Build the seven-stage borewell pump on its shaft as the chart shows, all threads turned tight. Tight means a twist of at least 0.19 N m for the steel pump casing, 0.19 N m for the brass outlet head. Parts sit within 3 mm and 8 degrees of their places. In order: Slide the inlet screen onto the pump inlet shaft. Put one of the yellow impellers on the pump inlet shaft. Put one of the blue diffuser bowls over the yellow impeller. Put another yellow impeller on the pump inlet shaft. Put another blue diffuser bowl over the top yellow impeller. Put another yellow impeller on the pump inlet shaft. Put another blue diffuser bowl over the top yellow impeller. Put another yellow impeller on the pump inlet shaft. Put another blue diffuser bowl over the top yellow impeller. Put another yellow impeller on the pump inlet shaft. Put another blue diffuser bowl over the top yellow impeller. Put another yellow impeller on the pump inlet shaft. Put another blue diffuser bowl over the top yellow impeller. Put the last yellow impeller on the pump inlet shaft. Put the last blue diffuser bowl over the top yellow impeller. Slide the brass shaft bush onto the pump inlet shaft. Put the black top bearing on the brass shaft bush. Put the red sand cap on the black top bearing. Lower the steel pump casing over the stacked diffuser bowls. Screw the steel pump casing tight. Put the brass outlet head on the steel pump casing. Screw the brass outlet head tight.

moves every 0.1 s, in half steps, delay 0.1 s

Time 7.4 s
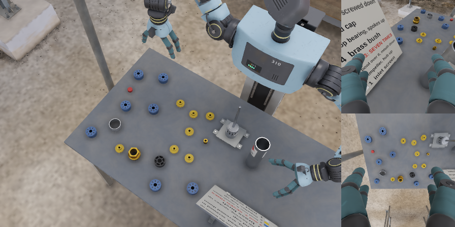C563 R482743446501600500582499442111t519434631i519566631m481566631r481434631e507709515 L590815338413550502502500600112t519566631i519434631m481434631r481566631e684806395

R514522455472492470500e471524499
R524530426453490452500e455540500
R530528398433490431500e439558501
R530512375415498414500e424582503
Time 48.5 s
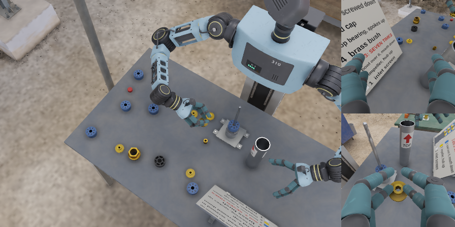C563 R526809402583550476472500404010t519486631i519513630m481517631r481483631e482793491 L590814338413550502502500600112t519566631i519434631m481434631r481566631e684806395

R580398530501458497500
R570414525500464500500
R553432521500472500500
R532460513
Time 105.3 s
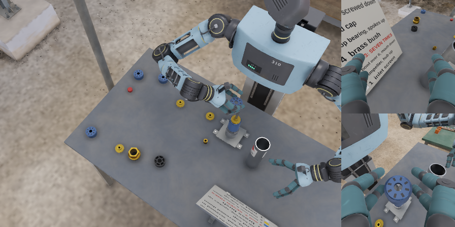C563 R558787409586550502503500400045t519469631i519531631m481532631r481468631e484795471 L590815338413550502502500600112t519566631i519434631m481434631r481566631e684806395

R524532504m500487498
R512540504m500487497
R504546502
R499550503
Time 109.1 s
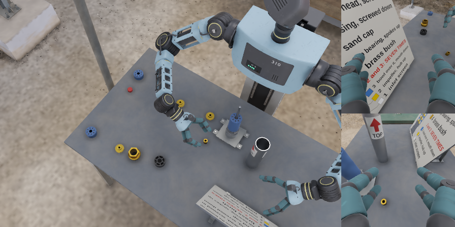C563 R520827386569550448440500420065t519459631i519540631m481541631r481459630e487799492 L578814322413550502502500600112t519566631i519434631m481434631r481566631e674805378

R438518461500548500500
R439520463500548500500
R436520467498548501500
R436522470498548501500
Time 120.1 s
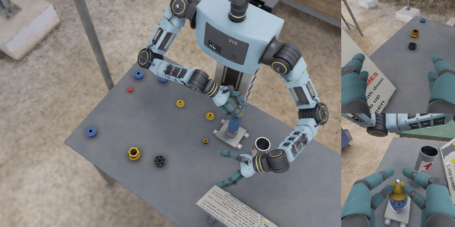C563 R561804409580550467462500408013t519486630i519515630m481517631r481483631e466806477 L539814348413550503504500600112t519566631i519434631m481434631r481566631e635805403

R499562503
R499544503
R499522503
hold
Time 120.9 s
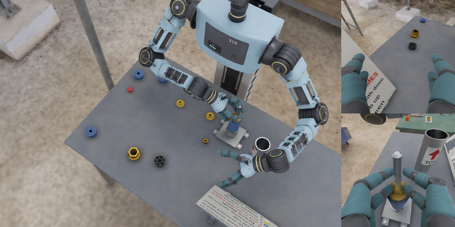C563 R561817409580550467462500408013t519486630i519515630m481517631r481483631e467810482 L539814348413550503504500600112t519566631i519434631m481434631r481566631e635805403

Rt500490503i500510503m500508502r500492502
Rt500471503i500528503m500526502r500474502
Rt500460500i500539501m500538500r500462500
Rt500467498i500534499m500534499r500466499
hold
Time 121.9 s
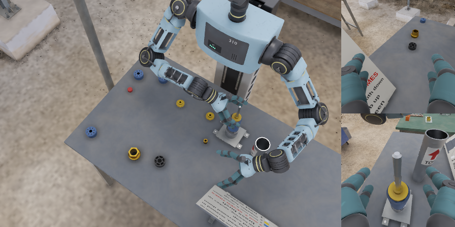C563 R561816409580550467462500408096t519444631i519556631m481556631r481443632e467810482 L539814348413550503504500600112t519566631i519434631m481434631r481566631e635805403

R459492521
R433490528500502500500
R409490532500506500500
R394494527500514500500
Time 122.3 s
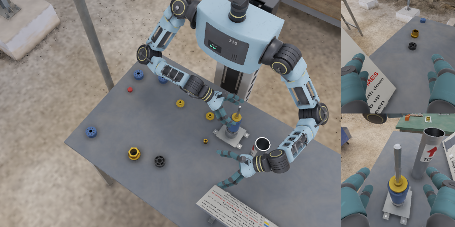C563 R557816411580550467462500408097t519443631i519557631m481557631r481443631e463808486 L539814348413550503504500600112t519566631i519434631m481434631r481566631e635805403

R384502514500526500500
R377508500500536500500
R378514490500544500500
R377518485500548500500
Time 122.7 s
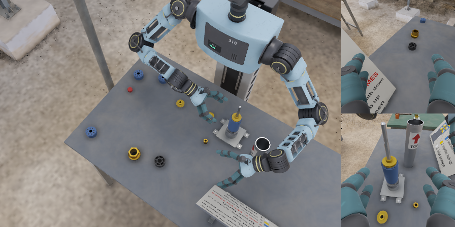C563 R536816414575550456449500414097t519443631i519557631m481557631r481443631e454805501 L539814348413550503504500600112t519566631i519434631m481434631r481566631e635805403

R378518482500548500500
R378518482500548500500
R378518482500548500500
R378520482499550503500
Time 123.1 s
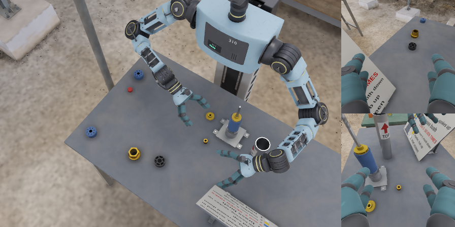C563 R514818410560550437428501431097t519443631i519557631m481557631r481443631e450800514 L539814348413550503504500600112t519566631i519434631m481434631r481566631e635805403

R377518481499550503500e492478543
R377518481498550501500
R376518484500550500500
R378520487500548500500
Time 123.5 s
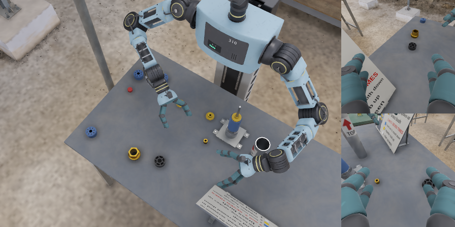C563 R493822406539550423411500455097t519443631i519557631m481557631r481443631e448796522 L539814348413550503504500600112t519566631i519434631m481434631r481566631e635805403

R379522491500550500500
R378524494498550501500
R377528500498550501500
R377528504499550503500
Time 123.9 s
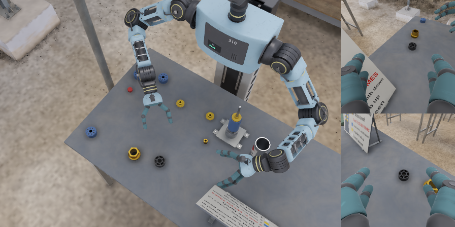C563 R471826404516550415402501482097t519443631i519557631m481557631r481443631e450797527 L539814348413550503504500600112t519566631i519434631m481434631r481566631e635805403

R378530509501550502500
R378532513500550500500
R378534516500550500500
R377534519500550500500
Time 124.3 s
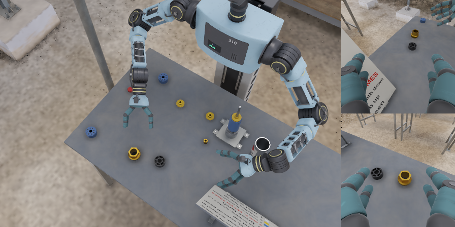C563 R452830405494550414400500507097t519443631i519557631m481557631r481443631e454801529 L539814348413550503504500600112t519566631i519434631m481434631r481566631e635805403

R377534519501552502500e535540485
R378536520501552502500e534542476
R378536520498552501500e534542467
R380536519498550501500
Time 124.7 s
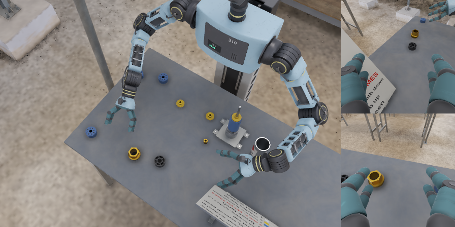C563 R427836408467550420408500538097t519443631i519557631m481557631r481443631e459807527 L539814348413550503504500600112t519566631i519434631m481434631r481566631e635805403

R379536517500550500500
R379536517500550500500
R385538516500548500500
R396540511501542502500e517520426
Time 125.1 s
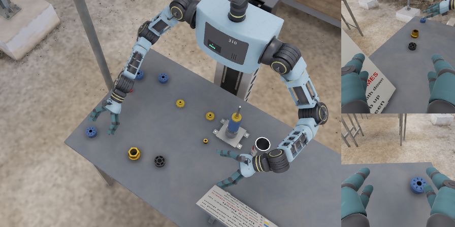C563 R405843411446550432422501563097t519443631i519557631m481557631r481443631e464813519 L539814348413550503504500600112t519566631i519434631m481434631r481566631e635805403

R423546506501532502500e511512434
R450546499e508506445
R477534498500510500500e506504465
Re504502481
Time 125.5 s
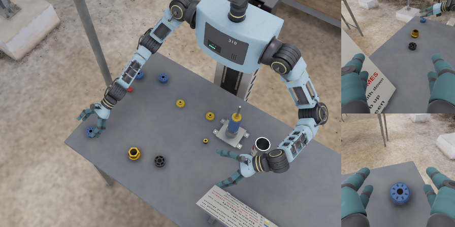C563 R390850412433550445436500577097t519443631i519557631m481557631r481443631e466816509 L539814348413550503504500600112t519566631i519434631m481434631r481566631e635805403

R500504500
R503500501500500500500
hold
R501502502t500506500i500495500m500495500r500505500
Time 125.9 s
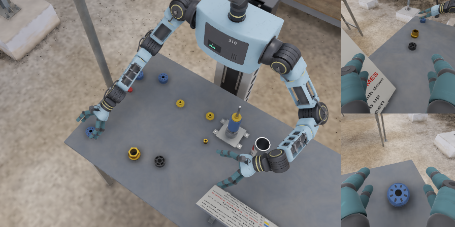C563 R389852412432550446438500578097t519443631i519557631m481557631r481443631e466816507 L539814348413550503504500600112t519566631i519434631m481434631r481566631e635805403

R501516502t500512500i500489500m500489500r500511500
R501530502t500512500i500489500m500489500
R501538502t500512500i500489500m500489500r500511500
R501536502t500512500i500489500m500489500r500511500
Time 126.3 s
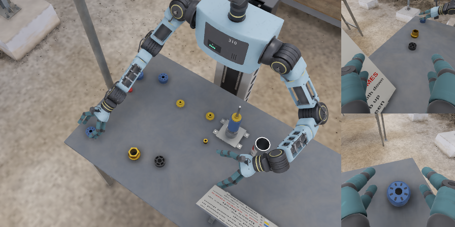C563 R389856412432550446437500578077t519454631i519548631m481548631r481452632e467816506 L539814348413550503504500600112t519566631i519434631m481434631r481566631e635805403

R501530502t500512500i500489500m500489500r500511500
R501524502t500510500i500489500m500489500r500511500
Rt500505500i500490500m500490500r500510500
R501506502t500503500i500495500m500495500r500504500
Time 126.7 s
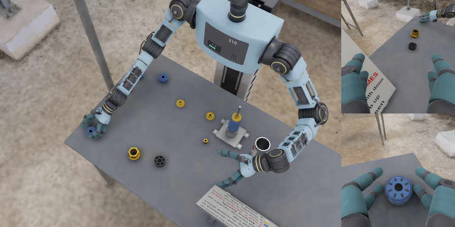C563 R389861412432550446437500578055t519466631i519537631m481537631r481462632e469817504 L539814348413550503504500600112t519566631i519434631m481434631r481566631e635805403

Rt500501500i500499500m500499500
Rt500503499i500497499m500497499r500503499
hold
R501498502t500503499m500496499r500504499
R501490502t500499500i500499500m500498500r500503500
R501482502
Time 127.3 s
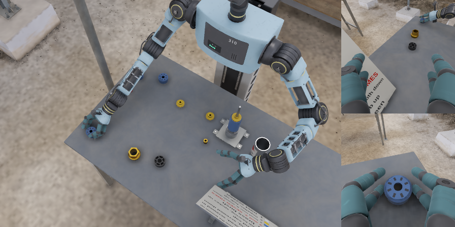C563 R389862412432550446437500578043t519471630i519530631m481532631r481467631e469817503 L539814348413550503504500600112t519566631i519434631m481434631r481566631e635805403

R502466503m500497500r500503500
R506450501500496500500r500504500
R523438499500486500500m500496500
R545432496500474500500e467478556
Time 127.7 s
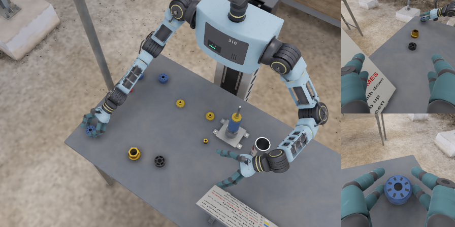C563 R389857412433550446437500578044t519469631i519530631m481533631r481467631e468817505 L539814348413550503504500600112t519566631i519434631m481434631r481566631e635805403

R566432492500464500500m500496500r500505499e462470567
R577436491500458500500m500495499e456460568
R583438490500454500500
R585440489500452500500r500505499
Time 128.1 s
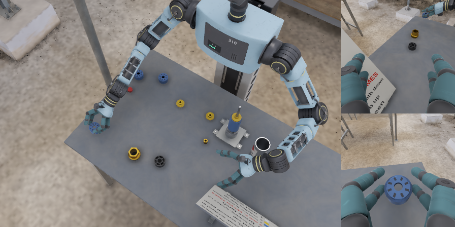C563 R399845410443550435425500566044t519469631i519530631m481533631r481468631e462813516 L539814348413550503504500600112t519566631i519434631m481434631r481566631e635805403

R587440488499452498500m500494499
R585440489499452498500r500506499
R585438489499452498500
R583438490500452500500m500493499
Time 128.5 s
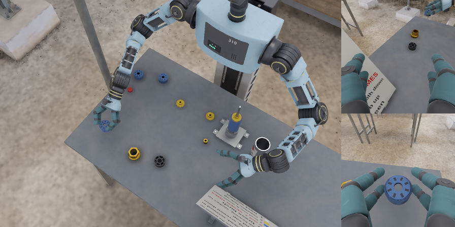C563 R414835408463550422410500543044t519469631i519530631m481532631r481468631e455803525 L539814348413550503504500600112t519566631i519434631m481434631r481566631e635805403

R585438492500452500500r500507499
R584440494500452500500
R582440498499454498500
R581442501499454498500m500492499r500508499
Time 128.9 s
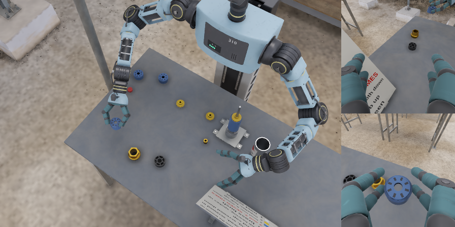C563 R428825406486550415401499516044t519469631i519530631m481532631r481468631e448792529 L539814348413550503504500600112t519566631i519434631m481434631r481566631e635805403

R580442504499452498500
R581444505500452500500
R582446510500452500500
R582446514500452500500m500491499r500509499
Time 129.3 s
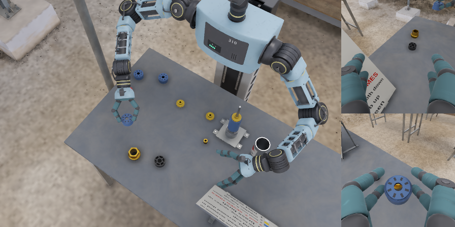C563 R443815406509550414401500489044t519469631i519530631m481532631r481468631e444784530 L539814348413550503504500600112t519566631i519434631m481434631r481566631e635805403

R582448517499452498500
R579448521499452498500
R580452523499452498500
R580452525500452500500m500491499
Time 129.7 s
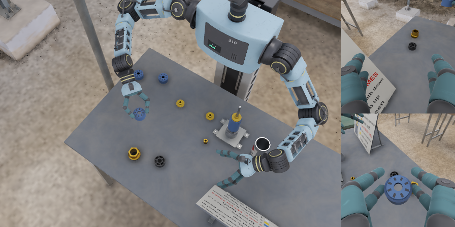C563 R457807409533550420407500462044t519469631i519530631m481532631r481468631e443782529 L539814348413550503504500600112t519566631i519434631m481434631r481566631e635805403

R580452525500454500500m500490499r500510498
R580452525500454500500
R580452525499454498500
R580454525499452498500
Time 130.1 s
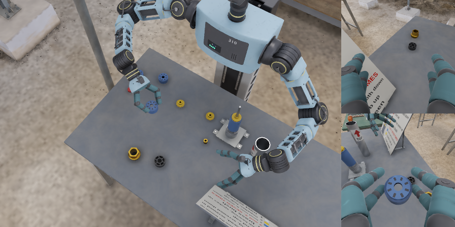C563 R472799413553550432421500439044t519469631i519530631m481532631r481468631e443783526 L539814348413550503504500600112t519566631i519434631m481434631r481566631e635805403

R579454524499454498500r500510498
R578454522500454500500m500489498
R567460519500462500500r500511498
R550470516500470500500
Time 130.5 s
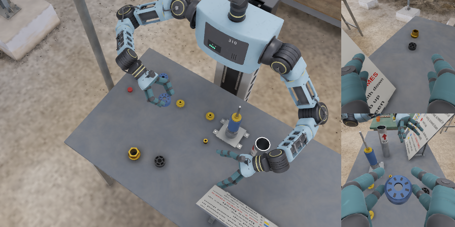C563 R485791417570550449441500420044t519469631i519530631m481532632r481469631e442785519 L539814348413550503504500600112t519566631i519434631m481434631r481566631e635805403

R531482511500482500500m500488498
hold
hold
Rr500512498
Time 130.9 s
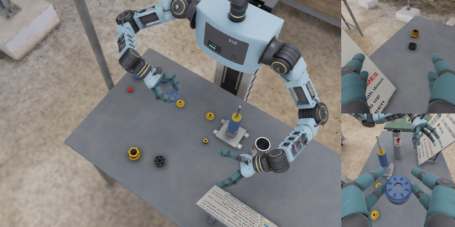C563 R492787420576550459452500412044t519469631i519530631m481532632r481469631e442786514 L539814348413550503504500600112t519566631i519434631m481434631r481566631e635805403

Rm500488497
Rm500487497 L501496502
L504478502
L506454501
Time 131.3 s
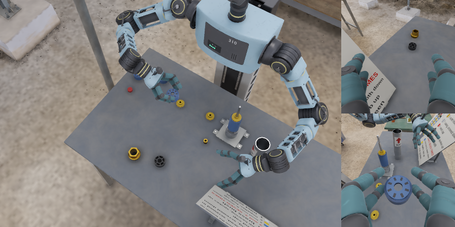C563 R492787420576550459452500412044t519469631i519530631m481531631r481468631e442786514 L539814348413550503504500600112t519566631i519434631m481434631r481566631e635805403

Rr500513498 L510426501500498500500
L510408501
Rm500487497 L510412501
L506428501
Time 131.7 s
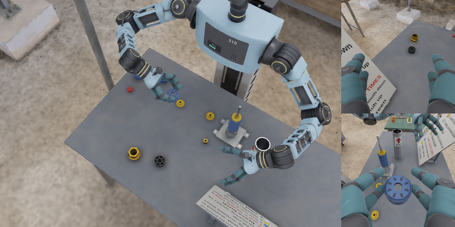C563 R492787420576550459452500412044t519469631i519530631m481531631r481468631e442786514 L540802348414550503503500600112t519566631i519434631m481434631r481566631e636802400

Rr500514498 L504456502
hold
L501494502
hold
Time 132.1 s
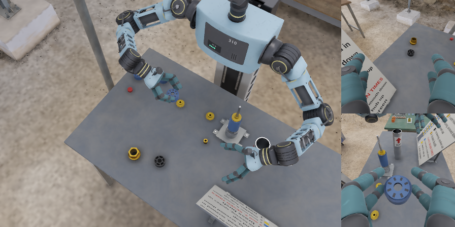C563 R492787419576550459452500412044t519469631i519530631m481531631r481468632e442786514 L541795348414550502503500600112t519566631i519434631m481434631r481566631e637798397

Rm500487497r500515497
hold
L501500502500498500500 B500501500
Rm500486497 B499502500
L502498503 B498503500
Rr500516496 B497504500
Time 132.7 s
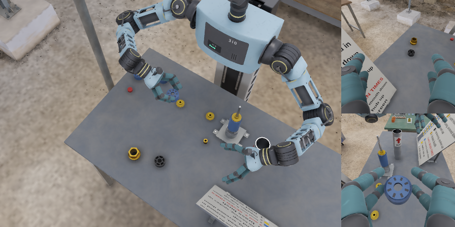C563 R492787419576550459452500412044t519469631i519530631m481531631r481468632e442786513 L541795347414550502502500600112t519566631i519434631m481434631r481566631e637798397

L502498503 B496505500
B496506500
B495507500
B495508500
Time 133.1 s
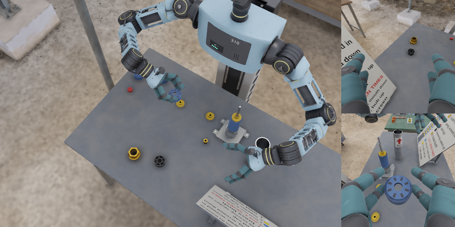C563 R495787420576550459452500412044t519469631i519530631m481531631r481469631e445786513 L544794348413550502502500600112t519566631i519434631m481434631r481566631e640798397

B494509500
Rm500485497r500516496 B494509500
B494509500
B494508500
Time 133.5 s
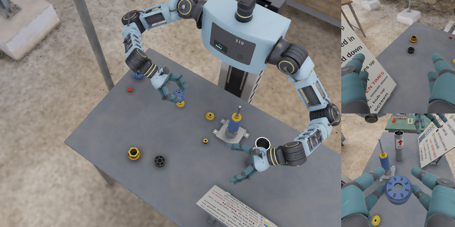C563 R500787419576550459452500412044t519469631i519530631m481532631r481469631e449786513 L548795347413550502502500600112t519566631i519434631m481434631r481566631e644798397

Rm500484497 B494508500
B495508500
B496508499
B496507500
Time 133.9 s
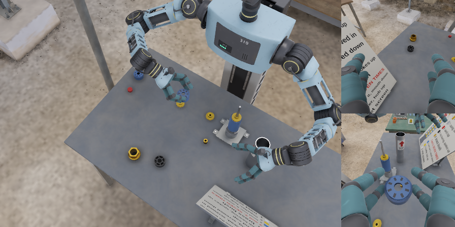C563 R504787419576550459452500412044t519469631i519530631m481532631r481469631e453786513 L552794347413550502502500600112t519566631i519434631m481434631r481566631e648798397

Rm500483497 B496505500
B496504500
Rr500516496 B497503500
B499503500
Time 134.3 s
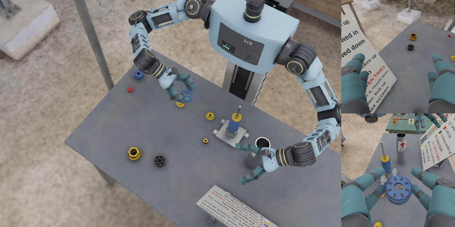C563 R507787419576550459452500412044t519469631i519530631m481532631r481469631e456786513 L555795347413550502502500600112t519566631i519434631m481434631r481566631e651798396

hold
Rm500482497r500517496 B496506500
B489516500
B480529500
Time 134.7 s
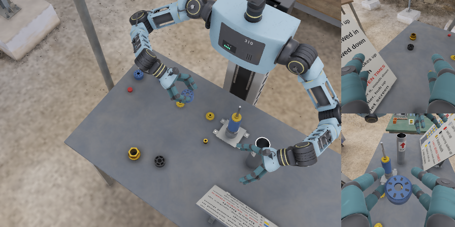C563 R508787419576550459452500412044t519469631i519530631m481532631r481469631e458786513 L556795347414550502502500600112t519566631i519434631m481434631r481566631e653798396

B473539499
Rm500482496 B469546500
B468548500
B471544500
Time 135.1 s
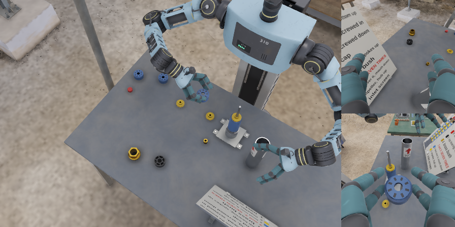C563 R527787419576550458452500412044t519469631i519530631m481532632r481469631e476786512 L575794347413550502502500600112t519566631i519434631m481434631r481566631e672798396

Rm500481495 B476535499
B484523500
B493511500
hold
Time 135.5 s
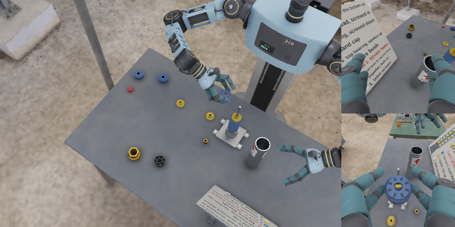C563 R547787417576551459452500412044t519469631i519530631m481531631r481469631e495786512 L595795345413550502502499600112t519566631i519434631m481434631r481566631e690798395

Rr500518496
Rm500481495
hold
hold
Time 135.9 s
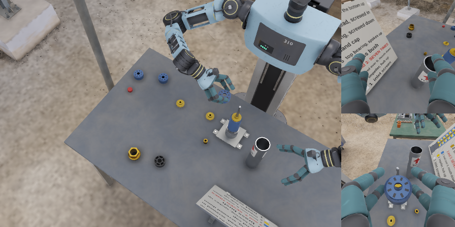C563 R545787417576550459452500412044t519469631i519530631m481531631r481469631e496787511 L593795345414550502502500600112t519566631i519434631m481434631r481566631e690798394

hold
Rr500519496
hold
hold
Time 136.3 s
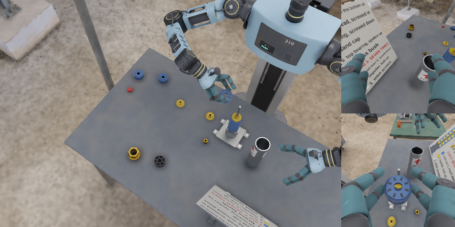C563 R546787417576550459452500412044t519469631i519530631m481531631r481469631e496786511 L595794345413550502502500600112t519566631i519434631m481434631r481566631e691798395

hold
hold
R519500493r500520496
R534500483
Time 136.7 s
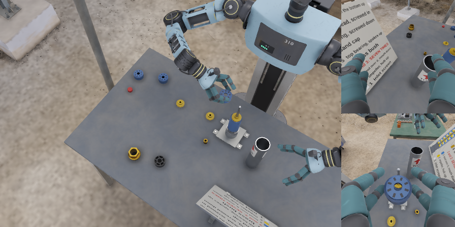C563 R546787417576550459452500412044t519469631i519530631m481531631r481468631e496786512 L594795345413550502502500600112t519566631i519434631m481434631r481566631e691798395

R551500475
R556500472r500520495
R559500470r500521495
R556500472m500481494
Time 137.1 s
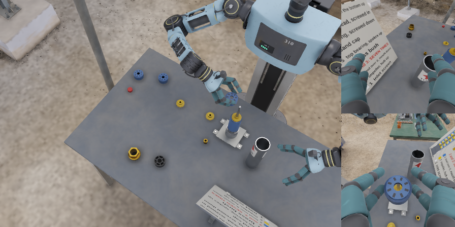C563 R553787413576550459452500412044t519469631i519530631m481531631r481468631e496788506 L594795345414550502502500600112t519566631i519434631m481434631r481566631e691798395

R544514479
R529526489
R514540496m500481495
R506546501
